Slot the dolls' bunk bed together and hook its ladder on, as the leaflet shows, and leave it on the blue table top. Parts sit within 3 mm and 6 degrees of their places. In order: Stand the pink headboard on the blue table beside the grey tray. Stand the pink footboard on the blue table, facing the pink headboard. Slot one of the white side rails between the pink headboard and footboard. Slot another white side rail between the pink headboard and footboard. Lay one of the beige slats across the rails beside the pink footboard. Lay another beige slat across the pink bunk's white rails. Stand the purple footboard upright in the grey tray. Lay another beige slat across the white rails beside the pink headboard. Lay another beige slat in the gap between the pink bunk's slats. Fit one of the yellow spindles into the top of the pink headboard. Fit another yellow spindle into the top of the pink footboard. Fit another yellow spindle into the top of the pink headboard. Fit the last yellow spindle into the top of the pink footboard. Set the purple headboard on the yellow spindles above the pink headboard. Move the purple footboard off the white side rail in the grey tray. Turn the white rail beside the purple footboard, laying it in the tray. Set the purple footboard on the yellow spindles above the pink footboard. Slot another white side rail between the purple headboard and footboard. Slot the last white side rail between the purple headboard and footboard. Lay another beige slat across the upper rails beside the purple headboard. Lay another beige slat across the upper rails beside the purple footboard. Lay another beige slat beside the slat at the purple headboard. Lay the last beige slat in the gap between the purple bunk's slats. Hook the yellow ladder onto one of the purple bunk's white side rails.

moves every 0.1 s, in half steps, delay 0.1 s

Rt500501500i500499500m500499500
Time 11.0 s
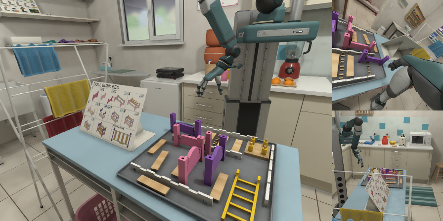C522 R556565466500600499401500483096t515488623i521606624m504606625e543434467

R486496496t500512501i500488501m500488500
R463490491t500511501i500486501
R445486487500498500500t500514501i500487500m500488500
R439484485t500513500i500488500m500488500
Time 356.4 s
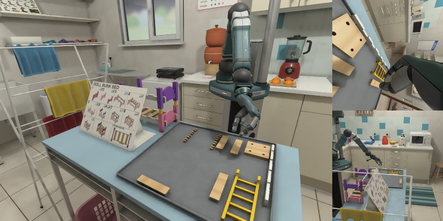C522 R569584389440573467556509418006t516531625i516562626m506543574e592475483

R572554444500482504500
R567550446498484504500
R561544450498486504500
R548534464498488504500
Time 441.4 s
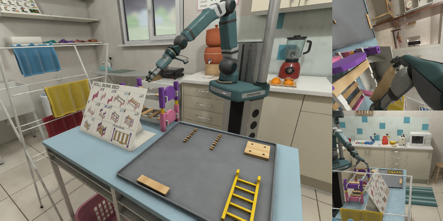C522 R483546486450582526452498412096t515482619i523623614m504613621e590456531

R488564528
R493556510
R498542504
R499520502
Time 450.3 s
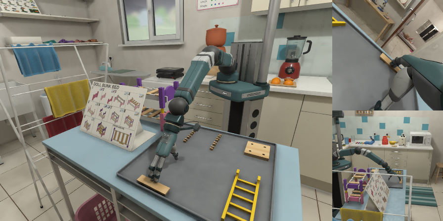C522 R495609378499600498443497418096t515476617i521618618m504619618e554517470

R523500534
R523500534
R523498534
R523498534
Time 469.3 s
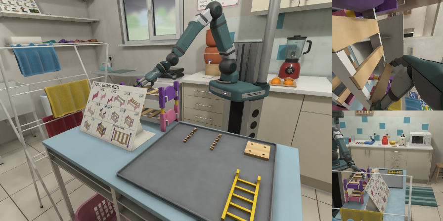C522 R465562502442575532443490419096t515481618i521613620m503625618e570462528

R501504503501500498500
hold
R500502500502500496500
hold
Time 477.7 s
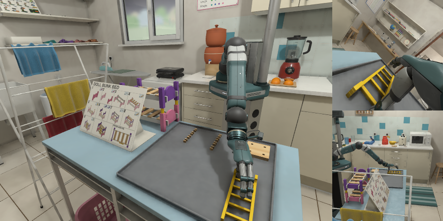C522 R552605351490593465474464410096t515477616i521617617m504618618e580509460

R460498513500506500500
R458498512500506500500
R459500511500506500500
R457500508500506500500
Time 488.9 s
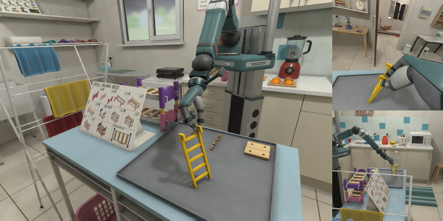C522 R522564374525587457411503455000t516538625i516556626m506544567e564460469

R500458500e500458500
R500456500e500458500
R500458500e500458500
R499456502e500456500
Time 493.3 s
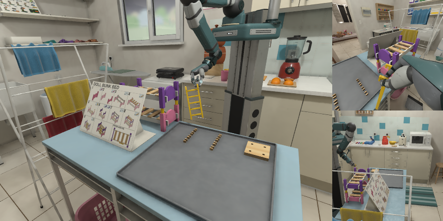C522 R542558490492576436402506519000t516538625i516557626m506544566e530448490

R460510589505536498500
R444508580505534498500
R425502568507528499500
R411498556508522497500
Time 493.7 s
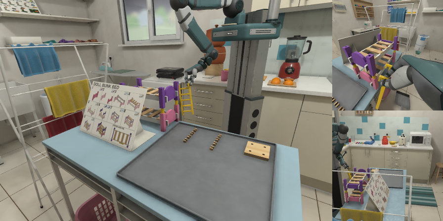C522 R532560508478579442410507544000t516538625i516557626m506544566e520450512

R403496548508516497500
R401496543510512498500
R402496541509508499500
R403494539507508499500
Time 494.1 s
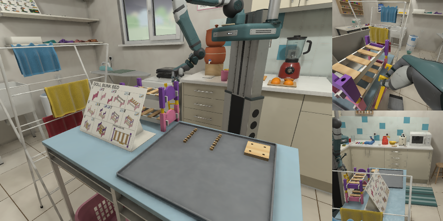C522 R510560518473582450416505554000t516538625i516557626m506544566e519436527

R414494533507504499500
R429496520505500498500
R445496496503496499500
R459498474503492499500
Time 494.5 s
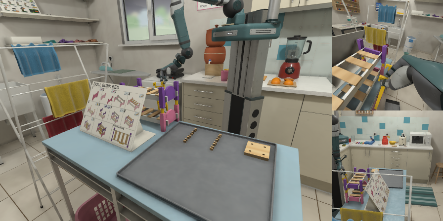C522 R493559523473584454417504556000t516538625i516557626m506544566e520429533

R469498465500490500500t501506498i501493498
R477498468500492500500t500505498i500494498m500500501
R488500482
R498500495m500500502
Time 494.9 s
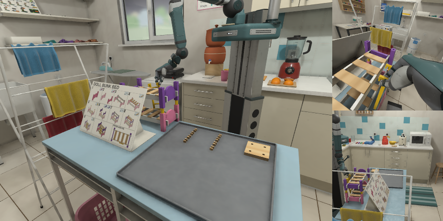C522 R486559517476585453414504551000t516538625i516557626m506544566e521427529

Rt501506498
hold
R499500497
R493498491497500501500
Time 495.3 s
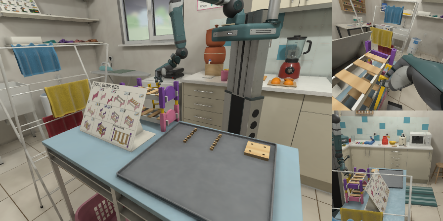C522 R486559516476585453414504551000t516538625i516557626m506544568e521427529

R486494481497500503500
R483494478496500505500
R484496480496500505500
R489498485497500503500
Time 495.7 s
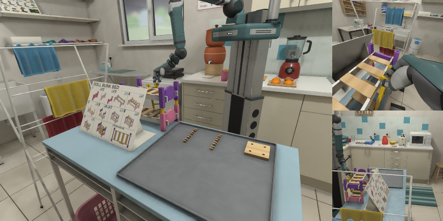C522 R483558512474583450414503550000t517538625i516557626m506544568e522427527

R493498486497500501500
R495500491497500501500
hold
hold
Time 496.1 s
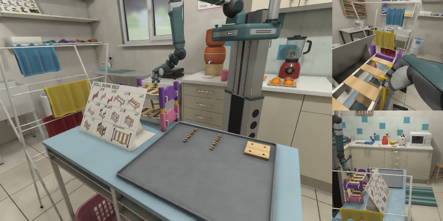C522 R482558510473582449414504550000t516538625i516557626m506544568e522428525

Rt499505498
hold
R500504500
R500508500
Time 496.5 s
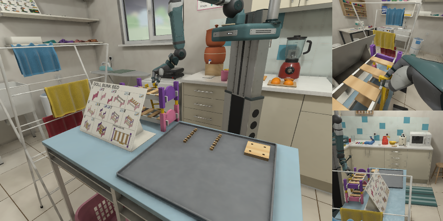C522 R482558510473582449414503550000t516537624i516557626m506544568e521428525

R500510500
R500512500
R502514501
R502512501
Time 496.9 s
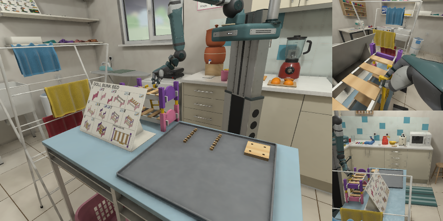C522 R482561510473582449414503550000t516537624i516556626m506544568e521430525

R500510500
R503508499
hold
hold
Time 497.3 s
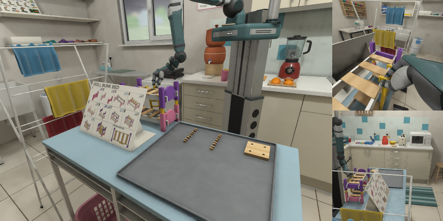C522 R482562510473581449414503550000t516537624i516556626m506544568e520432525

hold
Rt500503499i501498499
Rt500501500i500501500
Rt500498500i500502500
Rt500496500i499504500
Rt500494500i499507500m500500502
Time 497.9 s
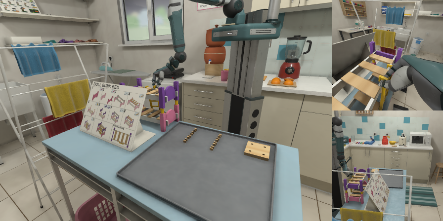C522 R482562510473581449414503550000t516536625i516557626m506544568e520432525

Rt500494500i499508500
Rt499497500i498508501m500500502
Ri498507501m500500502
Rt500501500i499506501m500500502
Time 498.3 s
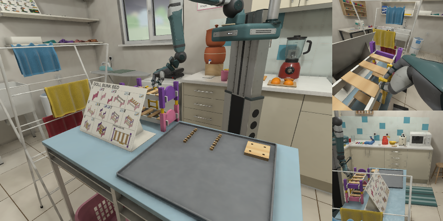C522 R482562510473581449414503550008t516530625i516561625m506544570e520433525

Rt500501500i499506501m500500502
R498502499m500500502
R498500499
Rm500500501
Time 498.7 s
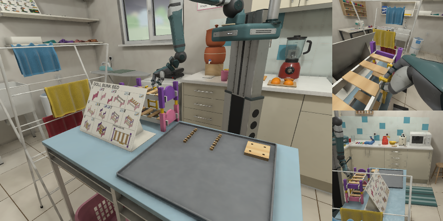C522 R482562510473581449414503550008t515531625i515564625m506544573e520432525

Rm500499501
hold
Ri499502501
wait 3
R503494503i500501500
R510490513503500499500
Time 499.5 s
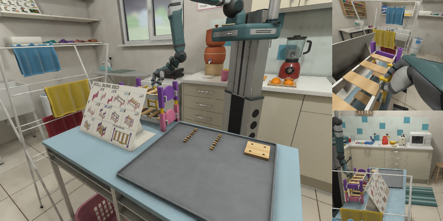C522 R483562510473581449414503550008t515531625i515565626m506543574e520432525

R519492526504502500500i500498500
R531498535506502501500i500498500
R541516526504502502500
R549536508499500502500
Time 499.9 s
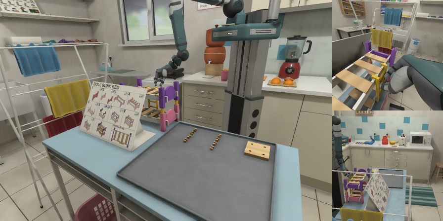C522 R488561516472583452414501551008t515531625i515564626m506543574e520430528

R555554489495500502500
R560566478492498503500
R562572472491498505500
R563572470490496504500
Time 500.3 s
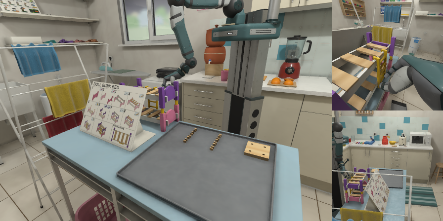C522 R500573513471581448414502551007t515531625i515563626m506543574e517445526

R562572472490496502500
R562572472490496502500
R562572472490494502500
R560570471490492502500
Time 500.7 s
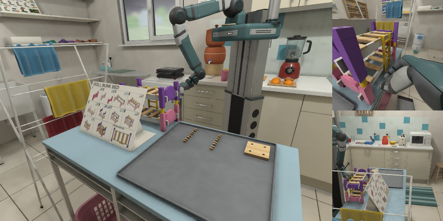C522 R514589507471576442412503548007t515531625i515563626m506543574e519468518

R546562469492492503500
R527552468493492501500
R505534467496492500500
R488520471500492500500
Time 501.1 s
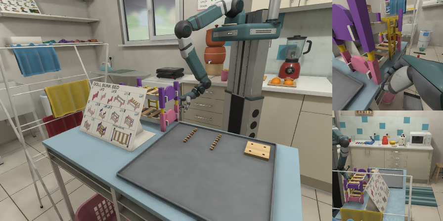C522 R522602499474572435409504541007t515531625i515563626m506543574e526486510

R488508482
hold
hold
hold
R496498498
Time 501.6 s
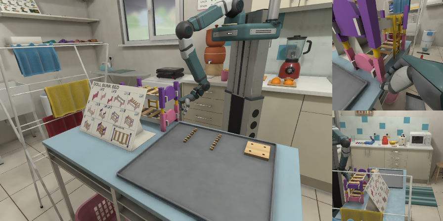C522 R520603496475572435408504539007t515531625i515563626m506543574e527486509

R492496494
R493498495498500499500
R495500496
R497500497
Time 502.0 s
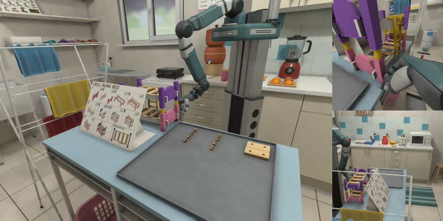C522 R519603496476572435408505540007t515531625i515563626m506543574e526485508

R496500494
R496500494
R497500497498500499500i500500499
R499500497
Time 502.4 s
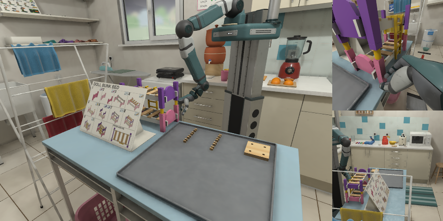C522 R518603495476571434408505539007t515531625i515563626m506543574e526485508

hold
hold
R512498518500504500500
R527496533500506500500
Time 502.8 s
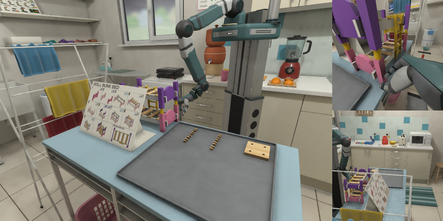C522 R519603496475571434409506541007t515531625i515563625m506543574e526485509

R535484535500506500500i500500501
R542468529500504500500
R552450526500504500500
R560440528
